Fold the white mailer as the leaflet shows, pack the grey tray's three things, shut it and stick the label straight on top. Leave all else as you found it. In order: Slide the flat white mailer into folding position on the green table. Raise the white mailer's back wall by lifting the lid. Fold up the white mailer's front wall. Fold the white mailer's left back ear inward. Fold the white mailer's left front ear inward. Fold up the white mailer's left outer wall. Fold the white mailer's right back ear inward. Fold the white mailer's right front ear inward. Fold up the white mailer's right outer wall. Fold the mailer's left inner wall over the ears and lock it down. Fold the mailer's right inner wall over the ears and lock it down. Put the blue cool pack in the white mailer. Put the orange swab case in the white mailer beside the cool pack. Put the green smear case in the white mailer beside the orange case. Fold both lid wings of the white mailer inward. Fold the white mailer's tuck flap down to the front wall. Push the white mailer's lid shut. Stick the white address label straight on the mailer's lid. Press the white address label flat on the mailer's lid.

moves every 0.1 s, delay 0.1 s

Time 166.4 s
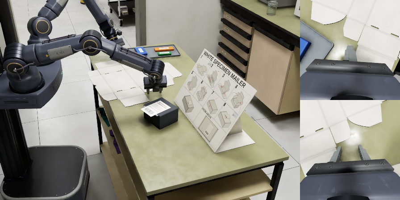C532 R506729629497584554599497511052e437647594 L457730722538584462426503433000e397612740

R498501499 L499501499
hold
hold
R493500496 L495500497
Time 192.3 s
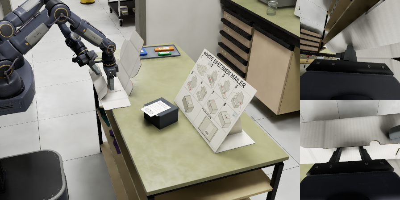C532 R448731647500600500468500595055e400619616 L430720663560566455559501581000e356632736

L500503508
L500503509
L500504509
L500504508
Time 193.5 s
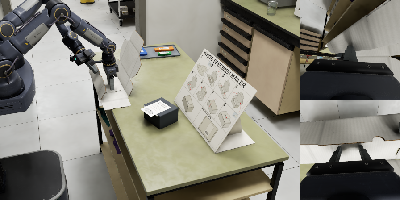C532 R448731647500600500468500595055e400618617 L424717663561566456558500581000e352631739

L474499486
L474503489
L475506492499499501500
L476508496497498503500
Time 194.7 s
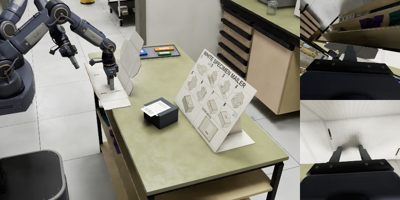C532 R448731647500600500468500595055e400619616 L398716678547572449517549585000e331614739

L488489533483485519500
L490491532484486518500
L499494531485488515500
L511498529487490511500
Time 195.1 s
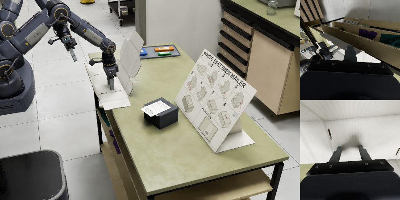C532 R448731647500600500468500595055e400619616 L395712692541570441486568572000e331604731

L526503526489493505500
L539507525491495501500
L547509524493497498500
L550510522494498496500
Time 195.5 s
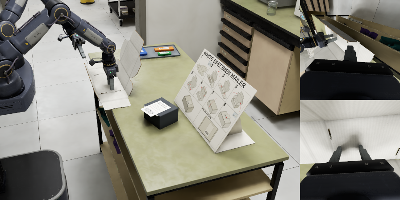C532 R448731647500600500468500595055e400618616 L410714703543563435478577560000e339614736

L551511521494498495500
L551511519495498496500
L548513516497498497500
L546515512498499497500
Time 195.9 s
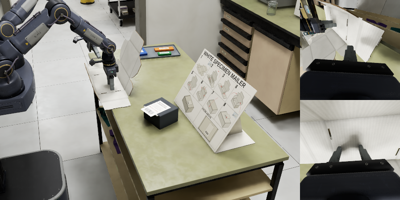C532 R448731647500600500468500595055e400618616 L430719712547556431481582554000e351629739

L543517509499499498500
L542518505
L537516500
L532513494
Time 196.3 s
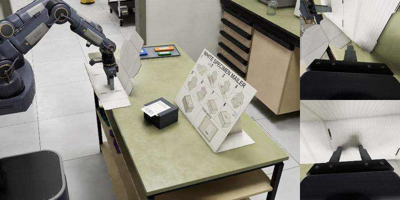C532 R448731647500600500468500595055e400618616 L448727715548554431482583552000e363645736

L522506486
L513502479
L501496479
L491493482501498499500
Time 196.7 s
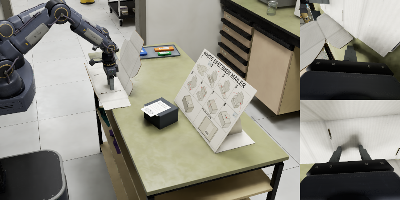C532 R448731647500600500468500595055e400618616 L454728708548554431482583553000e366647733

L482489486504497499500
L477487487507496499500
L477487486512495500500
L480489483518494501500
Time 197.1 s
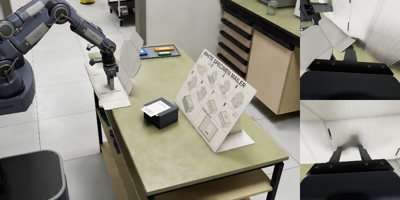C532 R448731647500600500468500595055e400618616 L445724702553560440479577560000e359632734

L485489479522495502500
L488491476525495503500
L493494474525496504500
L499496472524498505500
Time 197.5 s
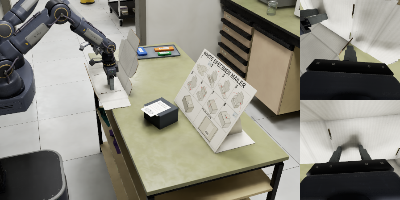C532 R448731647500600500468500595055e400618616 L440720693554578468472552580000e360614720

L508499473520499505500
L514501475516499504500
L521504478510500503500
L523506481505500502500
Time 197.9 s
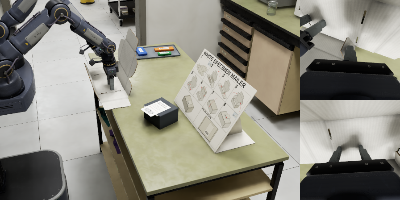C532 R448731647500600500468500595055e400618617 L445720683549586488468531590000e370607689

L516505488502500501500
hold
hold
hold
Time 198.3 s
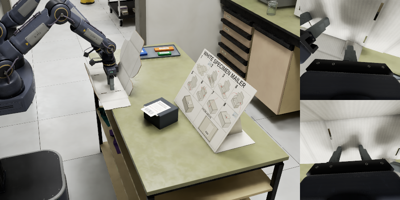C532 R448731647500600500468500595055e400618617 L449722680549587489468529590000e373609683

hold
hold
L499501500
hold
hold
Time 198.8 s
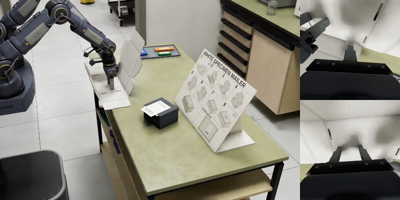C532 R448731647500600500468500595055e400618616 L449722680549587489468529590000e373609683

hold
L501501499
L502501499
L503501499
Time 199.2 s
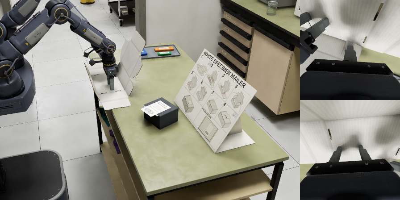C532 R448731647500600500468500595055e400618616 L450722680549587489468529590000e373610683

hold
L501500499
hold
hold
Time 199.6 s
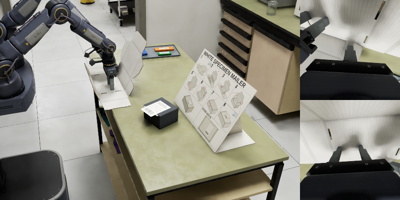C532 R448731647500600500468500595055e400618616 L450722680549587489468529590000e374610683

L500500500
L499498500
L492488504501501500500
L485477509501502500500
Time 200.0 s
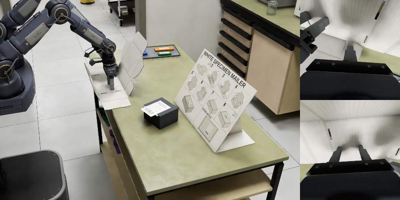C532 R448731647500600500468500595055e400618616 L449721680549587489469529591000e372608683

L477471511501502501500
L472472510502501501500
L467475508503501501500
L460479509503500501500
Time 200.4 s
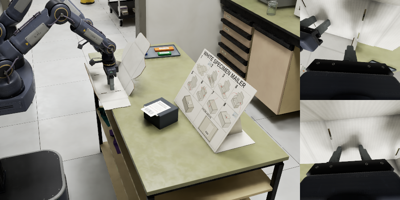C532 R448731647500600500468500595055e400618616 L438709685548587491470526592000e361597684

L454486507503500501500
L449493504
L446500502
L444505501
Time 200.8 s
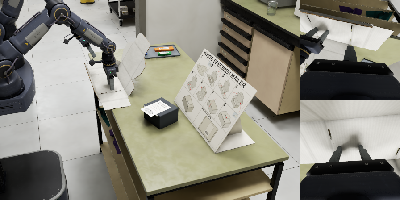C532 R448731647500600500468500595055e400619617 L417705687547588493470523593000e346589690

L451512501
L462519501
L479528501
L492534502
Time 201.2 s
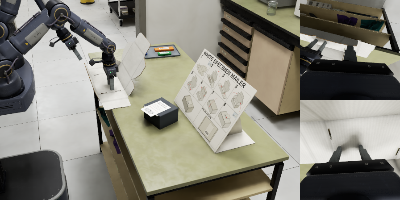C532 R448731647501600500468500595055e400619616 L401713688547588493470523593000e342591703

L505532503
L515524504
L522513505
L528503506
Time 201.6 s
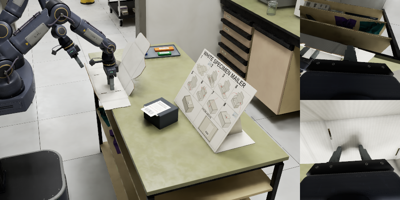C532 R448731647500600500468500595055e400618616 L406724690547588493470523593000e352600710

L530495502
L531492496
L528492487
L524492480
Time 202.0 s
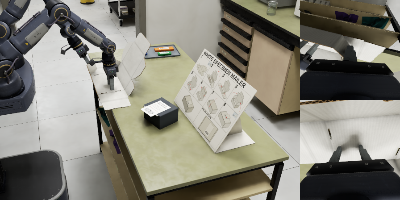C532 R448731647500600500468500595055e400619616 L418722689547588493470523593000e358600701

L517495473
L510499470
L502503467
L496505468
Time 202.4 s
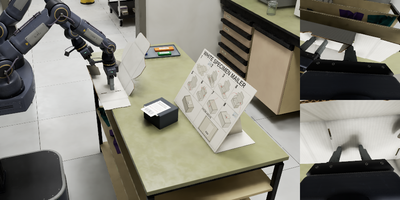C532 R448731647500600500468500595055e400618617 L423721677547588493470523593000e362599689

L494504479
L496502490
L498501497
L498501498
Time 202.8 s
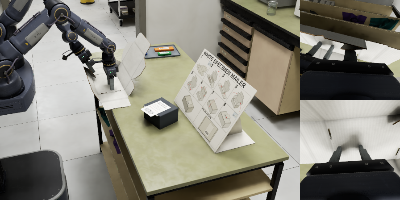C532 R448731647500600500468500595055e400619617 L422722671547588493470523593000e363599685

hold
L499500499
hold
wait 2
L502487508499500499500
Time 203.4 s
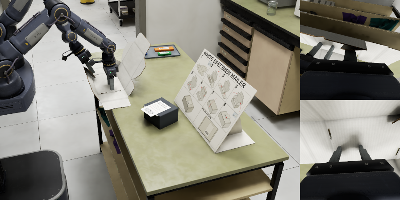C532 R448731647500600500468500595055e400619617 L422722671547588493470523593000e363600685

L505475518497499498500
L504469525494500495500
L500472526494502492500
L491482527498506492500
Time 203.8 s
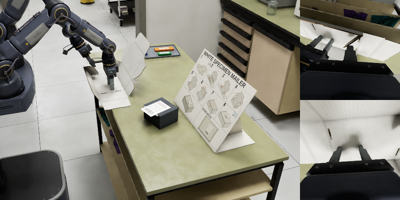C532 R448731647500600500468500595055e400619616 L423713678551585488471530591000e353596699

L482493527504511493500
L471507525512517496500
L464518522518520498500
L465525519520518498500
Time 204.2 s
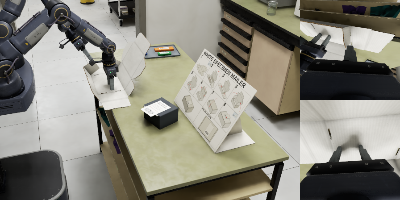C532 R448731647500600500468500595055e400619616 L414712690556582486492522597000e344597714

L472529515517513497500
L484535508511507494500e519532525
L494539502506501491500
L500541498502497488500
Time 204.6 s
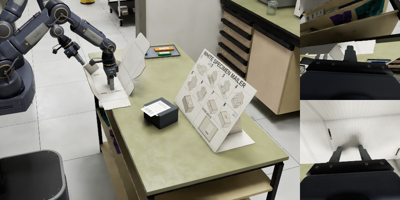C532 R448731647500600500468500595055e400619616 L404725695560580494508501600000e351610724

L506538497500495488500
L511530499499495490500
L516523501499497492500
L521512505
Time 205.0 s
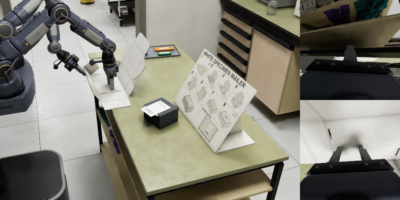C532 R448731647500600500468500595055e400619616 L407740694571570498503500600000e360632732

L523503507500499498500
L515489506
L504479504
L499474502
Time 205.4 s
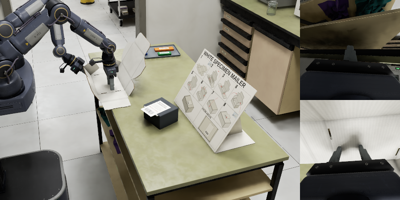C532 R448731647500600500468500595055e400619616 L415739697573568499501500600000e360629731

L500473501
L501473498
L503474495
L504475491
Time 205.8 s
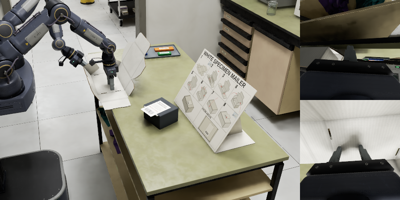C532 R448731647500600500468500595055e400619616 L414729697573568499502500600000e355618728

L505477487
L505480483e498483485
L506483481e501486485
L506486480e504489484
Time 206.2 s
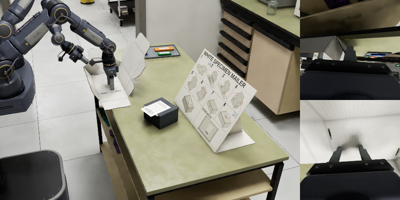C532 R448731647500600500468500595055e400619616 L416720692573568499501500600000e354610722

L506489480e506491484
L504494487e504495490
Le501498496
L500499499
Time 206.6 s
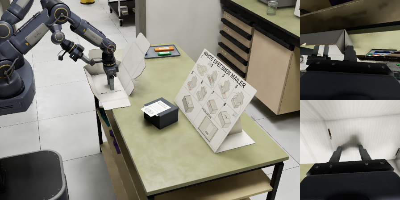C532 R448731647500600500468500595055e400619616 L418717686573568499501500600000e356608717

hold
L499500500
L496504507
L491509515
